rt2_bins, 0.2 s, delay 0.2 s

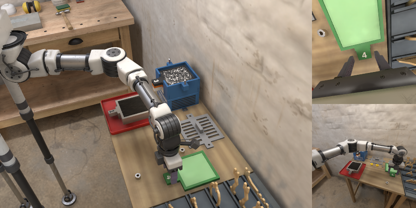R 738 -381 37, 0 0 -100, 20 -98 0, 60. Base. Camera 653 -978 865, 7 76 -65, 99 -14 -6

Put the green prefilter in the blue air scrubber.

0 128 128 116 128 128 128 116 128 128 128
